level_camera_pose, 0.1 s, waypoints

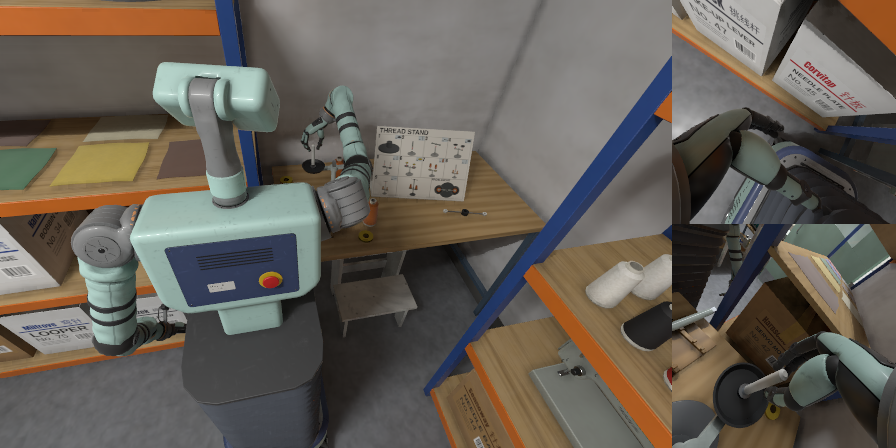R -50 634 1044, 0 100 0, -97 0 -26, 21, tips 13 22 104, 20 56 105, 5 56 105. L -471 1152 569, 87 43 25, 50 -81 -32, 81, tips 13 10 103, 18 -89 104, 3 -89 105. Base. Camera 1657, 4 70 71, 100 -6 0
R487659511500600500403500474021t500500500i500500500m500500500 L382788392587543525550419468081t500500500i500500500m500500500 B500500500

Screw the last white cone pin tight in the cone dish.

R487659511500600500403500475021t501500500m500499500 L382788392587543526550419468081
